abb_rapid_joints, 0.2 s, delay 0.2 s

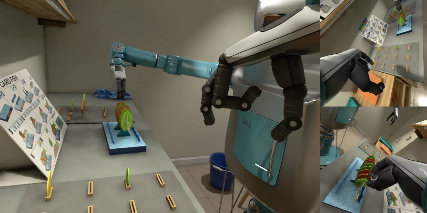R joints 100 62 -78 57 125 -98 -85, 524 -425 178, 0 8 -100, 7 99 8, 13, tips 15 33 124, 24 60 125, 7 61 125. L joints -28 110 69 115 113 -71 6, 451 266 316, 0 -1 -100, -77 64 0, 44, tips 15 -6 121, 15 -87 122, 6 -44 74. Torso joints 225. Base. Camera 627 462 399, -30 -91 -28, -95 29 9
T_ROB_R: MoveAbsJ [100.1,61.5,-77.7,57.0,125.4,-97.6,-84.6], vmax, fine, tool0;
T_ROB_R: g_MoveTo 12.6;
T_ROB_R: Set_thumb [14.7,32.8,124.1];
T_ROB_R: Set_index [23.6,60.2,125.3];
T_ROB_R: Set_middle [6.6,60.6,125.4];
T_ROB_L: MoveAbsJ [-27.7,109.6,69.2,115.1,113.0,-70.6,6.1], vmax, fine, tool0;
T_ROB_L: g_MoveTo 44.2;
T_ROB_L: Set_thumb [14.9,-6.2,120.7];
T_ROB_L: Set_index [15.3,-87.4,122.1];
T_ROB_L: Set_middle [6.3,-43.6,74.1];
Set_torso [225.0];
Set_base [0.0,0.0,0.0];

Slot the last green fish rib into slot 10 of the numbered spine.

T_ROB_R: MoveAbsJ [100.7,65.4,-76.5,71.0,124.5,-88.3,-68.5], vmax, fine, tool0;
T_ROB_R: g_MoveTo 22.3;
T_ROB_R: Set_thumb [14.7,28.0,124.1];
T_ROB_R: Set_index [23.6,65.3,125.3];
T_ROB_R: Set_middle [6.6,65.4,125.4];
T_ROB_L: g_MoveTo 44.4;
T_ROB_L: Set_thumb [14.8,-6.6,120.8];
T_ROB_L: Set_index [15.4,-87.3,122.1];
T_ROB_L: Set_middle [6.4,-43.6,73.4];
Set_base [0.2,0.2,0.0];
